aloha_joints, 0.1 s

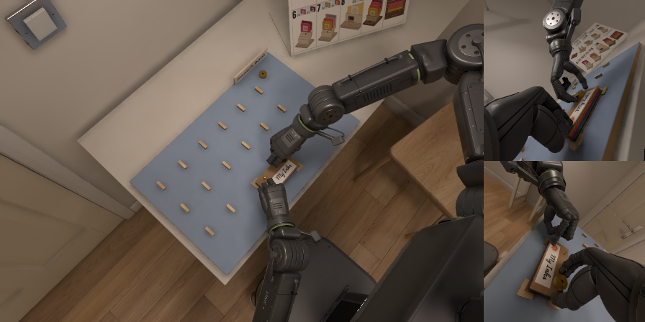R joints 100 54 -121 114 104 -33 -29, 442 -134 46, 0 0 -100, 24 97 0, 33, tips 12 16 104, 20 62 105, 6 62 105, -8 34 54, -18 34 49. L joints 11 22 -52 129 -6 -52 29, 409 -53 42, 43 -33 -84, -66 52 -54, 0, tips 18 -37 67, 15 -36 103, 5 -37 63, -8 -34 56, -19 -32 50. Torso joints 701. Camera 342 179 868, 20 -26 -94, -74 -67 3
[0.184, 0.388, -0.903, 2.253, -0.101, -0.910, 0.505, 0.00, 0.018, -0.037, 0.067, 0.015, -0.036, 0.103, 0.005, -0.037, 0.063, -0.008, -0.034, 0.056, -0.019, -0.032, 0.050, 1.746, 0.947, -2.112, 1.997, 1.820, -0.568, -0.510, 0.41, 0.012, 0.016, 0.104, 0.020, 0.062, 0.105, 0.006, 0.062, 0.105, -0.008, 0.034, 0.054, -0.018, 0.034, 0.049, 0.701]

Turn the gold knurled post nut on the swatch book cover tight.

[0.182, 0.390, -0.902, 2.246, -0.100, -0.906, 0.506, 0.00, 0.018, -0.037, 0.067, 0.017, -0.027, 0.099, 0.005, -0.037, 0.063, -0.008, -0.033, 0.056, -0.019, -0.032, 0.051, 1.735, 0.947, -2.099, 1.988, 1.849, -0.578, -0.558, 0.41, 0.012, 0.016, 0.104, 0.021, 0.062, 0.105, 0.006, 0.062, 0.105, -0.008, 0.034, 0.055, -0.018, 0.034, 0.049, 0.700]
